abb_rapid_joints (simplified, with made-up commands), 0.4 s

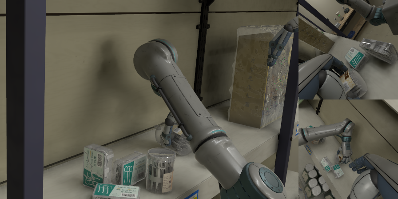R joints 170 21 87 56 50 164 143, 288 -82 234, 0 0 -100, 99 17 0, 93, tips 15 -10 122, 21 103 119, 4 105 123, -13 105 119, -28 101 98. L joints 126 4 94 30 90 137 58, 519 -19 37, 13 -7 -99, 44 90 0, 56, tips 16 -10 123, 21 -80 123, 4 -81 123, -13 -84 120, -27 -78 107. Torso joints 832. Camera 192 964 377, 38 -90 -24, -91 -40 7
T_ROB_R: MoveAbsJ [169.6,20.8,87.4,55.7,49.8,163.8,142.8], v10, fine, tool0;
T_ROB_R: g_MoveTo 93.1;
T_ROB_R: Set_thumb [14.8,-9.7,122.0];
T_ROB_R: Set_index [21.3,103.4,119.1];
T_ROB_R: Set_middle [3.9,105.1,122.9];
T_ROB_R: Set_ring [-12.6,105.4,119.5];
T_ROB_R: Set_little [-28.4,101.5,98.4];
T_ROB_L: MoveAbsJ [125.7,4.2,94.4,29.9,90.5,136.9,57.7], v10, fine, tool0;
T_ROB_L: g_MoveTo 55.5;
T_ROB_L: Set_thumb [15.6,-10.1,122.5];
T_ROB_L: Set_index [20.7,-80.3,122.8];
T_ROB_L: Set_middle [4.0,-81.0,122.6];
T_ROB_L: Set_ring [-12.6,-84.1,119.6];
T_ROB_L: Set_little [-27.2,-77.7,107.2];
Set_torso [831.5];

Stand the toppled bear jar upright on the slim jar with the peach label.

T_ROB_R: MoveAbsJ [169.6,20.6,87.4,55.5,49.8,163.8,142.9], v10, fine, tool0;
T_ROB_L: MoveAbsJ [128.2,8.3,95.6,35.7,89.5,131.0,63.5], v60, fine, tool0;
T_ROB_L: g_MoveTo 40.1;
T_ROB_L: Set_thumb [15.2,-27.9,119.7];
T_ROB_L: Set_index [20.2,-64.1,121.7];
T_ROB_L: Set_middle [4.2,-72.2,121.4];
T_ROB_L: Set_ring [-12.7,-80.5,119.4];
T_ROB_L: Set_little [-27.2,-73.8,108.0];
